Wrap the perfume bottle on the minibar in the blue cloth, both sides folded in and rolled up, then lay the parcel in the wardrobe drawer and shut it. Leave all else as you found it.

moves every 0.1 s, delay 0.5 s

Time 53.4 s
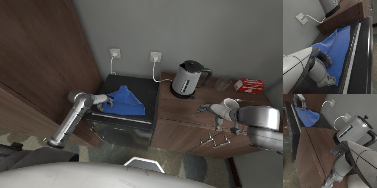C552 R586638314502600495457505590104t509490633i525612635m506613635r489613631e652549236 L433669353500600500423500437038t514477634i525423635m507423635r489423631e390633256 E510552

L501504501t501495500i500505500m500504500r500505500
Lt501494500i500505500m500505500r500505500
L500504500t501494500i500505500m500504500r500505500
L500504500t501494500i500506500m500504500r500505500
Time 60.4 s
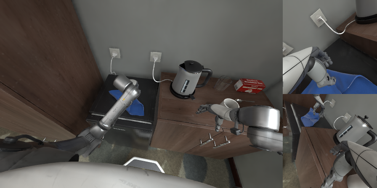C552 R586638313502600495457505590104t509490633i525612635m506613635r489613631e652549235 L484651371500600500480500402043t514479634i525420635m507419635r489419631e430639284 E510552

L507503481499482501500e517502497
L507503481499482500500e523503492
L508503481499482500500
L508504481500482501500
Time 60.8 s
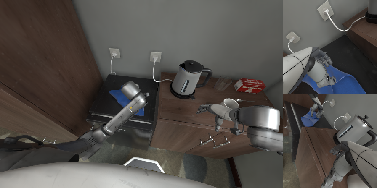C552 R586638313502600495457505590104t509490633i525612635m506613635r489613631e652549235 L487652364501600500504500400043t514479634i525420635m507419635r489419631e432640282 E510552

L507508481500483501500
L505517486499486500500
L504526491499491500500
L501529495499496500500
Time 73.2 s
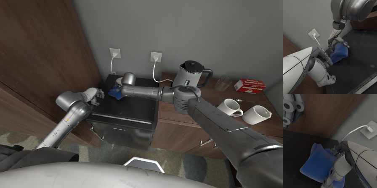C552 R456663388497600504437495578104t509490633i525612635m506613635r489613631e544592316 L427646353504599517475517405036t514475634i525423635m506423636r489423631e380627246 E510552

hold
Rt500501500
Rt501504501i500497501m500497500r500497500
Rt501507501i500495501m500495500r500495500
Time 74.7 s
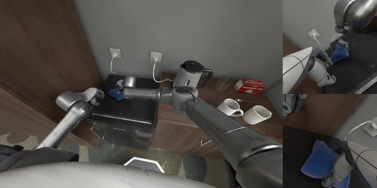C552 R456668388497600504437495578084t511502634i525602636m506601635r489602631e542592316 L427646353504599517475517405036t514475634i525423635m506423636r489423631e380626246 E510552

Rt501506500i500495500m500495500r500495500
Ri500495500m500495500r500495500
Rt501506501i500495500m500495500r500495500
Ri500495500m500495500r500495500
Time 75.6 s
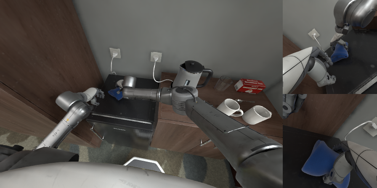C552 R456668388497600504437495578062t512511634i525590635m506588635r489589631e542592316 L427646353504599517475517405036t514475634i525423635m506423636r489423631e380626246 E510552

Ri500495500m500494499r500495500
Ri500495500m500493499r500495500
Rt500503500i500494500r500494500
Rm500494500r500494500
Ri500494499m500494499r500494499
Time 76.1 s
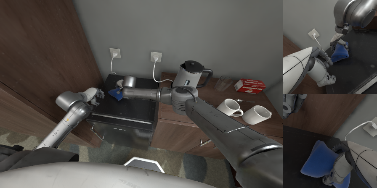C552 R456668388497600504437495578062t511507634i525586636m506583636r489585632e542592316 L427646353504599517475517405036t514475634i525423635m506423636r489423631e380626246 E510552

Ri500494499m500493499r500493499
Ri500493500m500498499
Ri500499500m500498499
Rt501513500i499495499m500495498r500497499
Rt501521500i499490498m500492498
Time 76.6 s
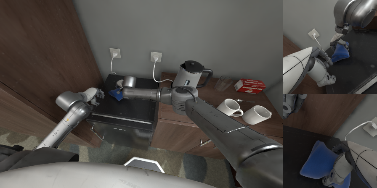C552 R456668388497600504437495578060t511504633i525582636m506579636r489580632e542592316 L427646353504599517475517405036t514475634i525423635m506423636r489423631e380626246 E510552

Rt502525498i499487497m500491497r500496499
Rt502524499
Rt501523498i499487497m500490497r500496499
Rt501522498i499486497
Rt501522499
Rt501522498
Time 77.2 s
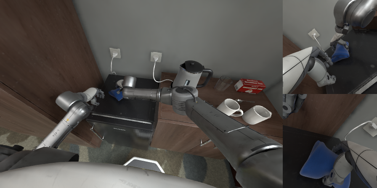C552 R456668388497600504437495578057t511507633i525581636m506578636r489579632e542592316 L427646353504599517475517405036t514475634i525423635m506423636r489423631e380626246 E510552

Rt501522498m500489497
R500495498t501522498
R500488498t501522498e502487507
R501480499t501522498r500496499e506480511 L501500499
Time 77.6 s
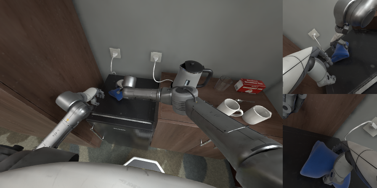C552 R456668388497600504437495578053t512510633i525580635m507578636r489579632e542592316 L427646353504599517475517405036t514475634i525423635m506423636r489423631e380626246 E510552

R502473499t501522498e509480511
R506469494t501522498e517483510 L500500498
R513469488t501522498e527485508
R522473482t501522498e536489506 L500500499
R529480476t501522498e542493502 L501500499
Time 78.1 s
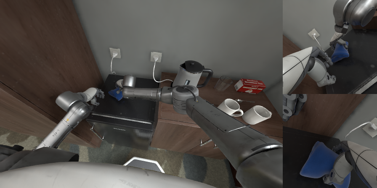C552 R456666388497600504437495578052t512510633i525580635m507578636r489580632e543590317 L427646353504599517475517405036t514475634i525423635m506423636r489423631e380626246 E510552

R534485472t501522498e545501497 L501500499
R535487471t501522498 L500500498
R535488471t501522498 L505501495500501500500
R535488471t501522498 L515501489500503500500
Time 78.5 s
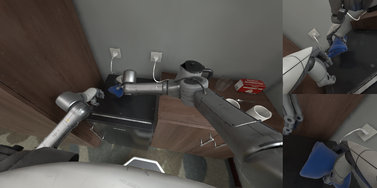C552 R459654386497600504437495578052t512510633i525580635m507578636r489580632e552583321 L427647353504598517475517405036t514475634i525423635m506423636r489423631e380626245 E510552

R536488470t501522498 L523501484500505500500
R536488470t501522498 L527502482500505500500
R535488470t501522498e538494487 L528502482500505500500
R535489471t501522498e537490487 L528502482500506500500
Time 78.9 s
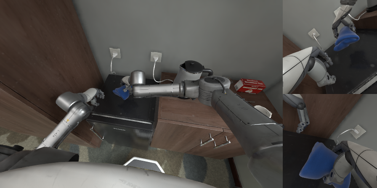C552 R472647375496600505438494578052t512510633i525580635m507578636r489580632e571583320 L427647353504599517475517405036t514475634i525423635m506423636r489423631e380626245 E510552

R535489471t501522498e536490485 L527502482500506500500
R535489471t501522498e536492482 L528502482500506500500
R536489471498501499500t501522498e535491481 L528502482499506499500
R537491472497503499500t501522498e533488481 L528501482499506499500
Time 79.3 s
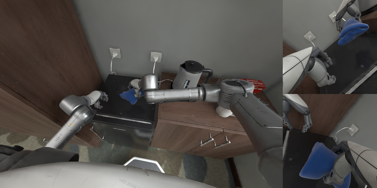C552 R487642363496600505438494578052t512510633i525580635m507578636r489580632e590582315 L435648347505598516469517407036t514475634i525423635m506423636r489423631e383628243 E510552

R537493474496506498500t501522498 L527501482500505500500
R538494475495508497500t501522498 L527502482500505500500
R539496476494510496500t501522498 L527502482500506500500
R540498477493512496500t501522498r499496499 L527502482500506500500
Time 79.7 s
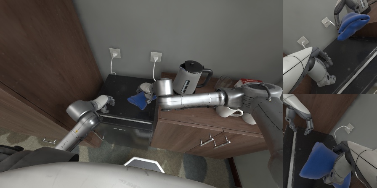C552 R501638351496600505438494578052t512510633i525580635m507578636r489580632e606579308 L447650340506598516461517410036t514475634i525423635m506423636r489423631e387631240 E510552

R540498477492512496500t501522498e522484481 L527502482500506500500
R540498477492512495500t501522498 L527502482499506500500
R535498480493511496500t501522498 L524502484499505499500
R527499485494509497500t501522498 L518502487500504499500
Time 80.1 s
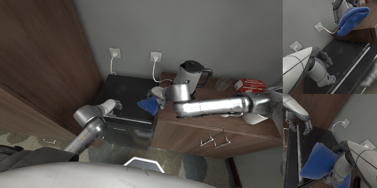C552 R517635340499600500444499583052t512510633i525580635m507578636r489580632e619575299 L459650333508599515454517413036t514475634i525423635m506423636r489423631e392634239 E510552

R517499490496506497500t501522498 L511501492
Rt501522498 L504500497
Rt501522498
Rt501522498
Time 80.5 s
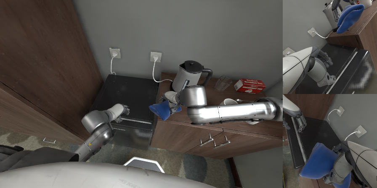C552 R536634329504599489462512592052t512511633i525579635m507578636r489580632e631569288 L472652325509599514446517418036t514475634i525423635m506423636r489423631e398637237 E510552

Rt501522498
Rt501522498
Rt501522498
Rt501522498
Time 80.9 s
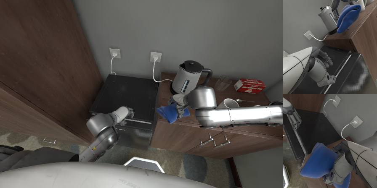C552 R542634325505599484468517593052t512511633i525579635m507578636r489580632e633568286 L476652322510599514444517419036t514475634i525423635m506423636r489423631e400638236 E510552

R499499499t501522498
Rt501522498
Rt501522498
Rt501522498
Rt501522498
Rt501522498 B499503500
Rt501522498 B496508500
Rt501522498 B493513500
Rt501522498 L498499498 B490518500
Rt501522498 B487524500
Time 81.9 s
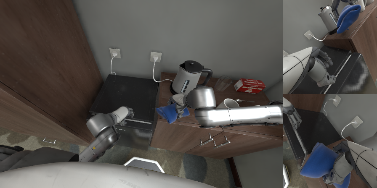C552 R542634325506599484468517593052t512511633i525579635m507578636r489580632e633568286 L476652322510599514444517419036t514475634i525423635m506423636r489423631e400638236 E510552

Rt501522498 B484529500
Rt501522498 B481534500
Rt501522498 B479539500
Rt501522498 B477543500
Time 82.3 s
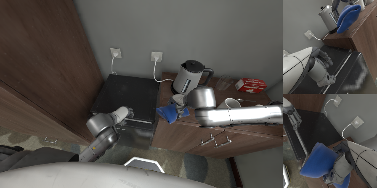C552 R542634325505599484468517593052t512511633i525579635m507578636r489580632e631568285 L475652322510599514444517419036t514475634i525423635m506423636r489423631e398638235 E510552

Rt501522498 B474547500
Rt501522498 B472550500
Rt501522498 B471554500
Rt501522498 B470557500
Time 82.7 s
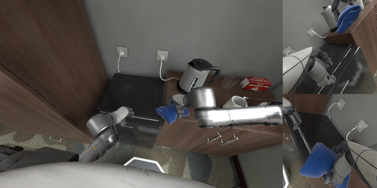C552 R542634325505599484468517593052t512511633i525579635m507578636r489580632e632568286 L475652322510599514444517419036t514475634i525423635m506423636r489423631e399638236 E510552

Rt501522498 B468559500
Rt501522498 B466561500
Rt501522498 B465563500
Rt501522498 B465565500
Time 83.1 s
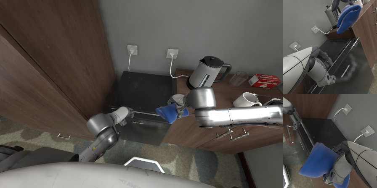C552 R542634325505599484468517593052t512511633i525579635m507578636r489580632e633568286 L476652322510599514444517419036t514475634i525423635m506423636r489423631e400638236 E510552

Rt501522498 B465565500
Rt501522498 B465565500
Rt501522498 B465565500
Rt501522498 B465564500
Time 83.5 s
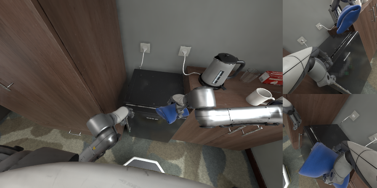C552 R542634325505598484468517593052t512511633i525579635m507578636r489580632e633568286 L476652322510599514444517419036t514475634i525423635m506423636r489423631e400638236 E510552

Rt501522498 B466562500
Rt501522498 B467561500
Rt501522498 B468559500
Rt501522498 B469557500
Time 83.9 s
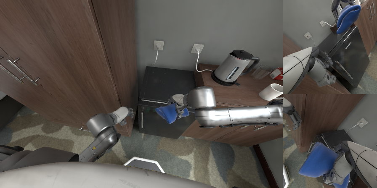C552 R542634325506598484468517593052t512511633i525579635m507578636r489580632e629568285 L476652322510599514444517419036t514475634i525423635m506423636r489423631e396638235 E510552

Rt501522498 B471554500
Rt501522498 B473550500
Rt501522498 B475546500
Rt501522498 B477542500
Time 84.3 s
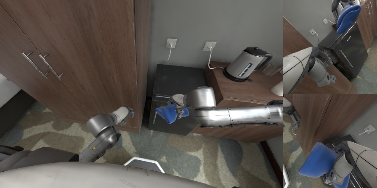C552 R542634325506599484468517593052t512511633i525579635m507578636r489580632e630568285 L476652322510599514444517419036t514475634i525423635m506423636r489423631e397638235 E510552

Rt501522498 B479538500
Rt501522498 B482533500
Rt501522498 B485528500
Rt501522498 B488523500
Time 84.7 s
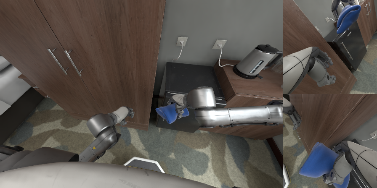C552 R543634325506598484468517593052t512511633i525579635m507578636r489580632e631568285 L476652322510598514444517419036t514475634i525423635m506423636r489423631e398638235 E510552

Rt501522498 B490518500
Rt501522498 B493512500
Rt501522498 B496507500
Rt501522498
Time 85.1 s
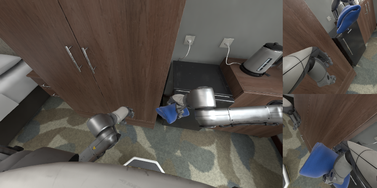C552 R543634326506598484468517593052t512511633i525579635m507578636r489580632e632568286 L476652322510598514444517419036t514475634i525423635m506423636r489423631e399638236 E510552

Rt501522498
Rt501522498
Rt501522498
Rt501522498
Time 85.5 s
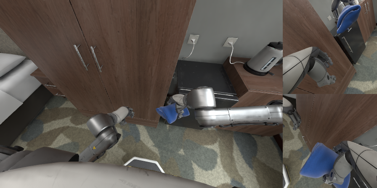C552 R543634326506598484468517593052t512511633i525579635m507578636r489580632e634568286 L476652322510598514444517419036t514475634i525423635m506423636r489423631e401638236 E510552

Rt501522498
Rt501522498
Rt501522498
Rt501522498
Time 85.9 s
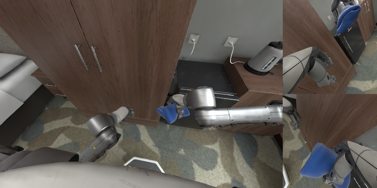C552 R542634325505598484468517593052t512511633i525579635m507578636r489580632e633568286 L476652322510599514444517419036t514475634i525423635m506423636r489423631e400638236 E510552

Rt501522498
Rt501522498
R499501499t501522498 L500502499
R500505499t501522498e500506500 L500506499e500507501
R500509499t501522498e500510500 L499509499e500512502
R500511499t501522498e500512501 L499512499e500515502
R499513500t501522498e500514501 L500514500e500516502
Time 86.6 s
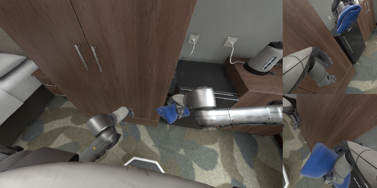C552 R542634325506599484468517593052t512511633i525579635m507578636r489580632e633568286 L476652322510599514444517419036t514475634i525423635m506423636r489423631e400638236 E510552

R499517499t501522498e500518500 L500518499e500519501
R499520499t501522498e500521500 L500521499e500521500
R500523499t501522498e500524500 L499524499e500521499
R500525499t501522498e500524499 L499525499e500521499
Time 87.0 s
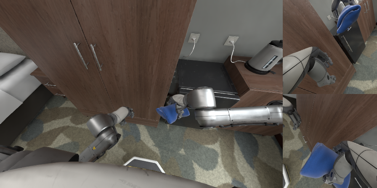C552 R542634325506599484468517593052t512511633i525579635m507578636r489580632e633568286 L476652322510599514444517419036t514475634i525423635m506423636r489423631e400638236 E510552

R500523499t501522498e500523500 L500523499e500521500
R499520500t501522498e500522500 L500521499e500521501
R499519500t501522498e500521501 L500520499e500521501
R500519499t501522498e500520500 L499520499e500521501
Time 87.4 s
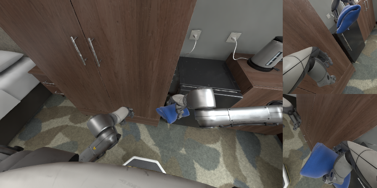C552 R542635325506598484468517593052t512511633i525579635m507578636r489580632e633568286 L476653322510599514444517419036t514475634i525423635m506423636r489423631e400638236 E510552

R500519499t501522498e500520500 L499520500e500521501
R500518499t501522498e500519500 L500519500e500521502
R500519499t501522498e500520501 L500519499e501521501
R500520500t501522498e500521500 L500521499e500521500
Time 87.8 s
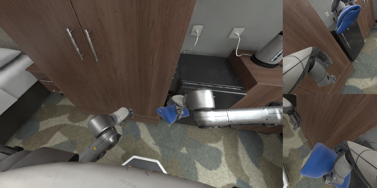C552 R542636325505598484468517593052t512511633i525579635m507578636r489580632e633569286 L476654322510599514444517419036t514475634i525423635m506423636r489423631e400638235 E510552

R499520500t501522498e500521501 L500520499e500521501
R499518499t501522498e500520501 L500519499e500521502
R500519499t501522498e500520500 L499520500e500521501
R500519499t501522498e500520500 L499520500e500521501
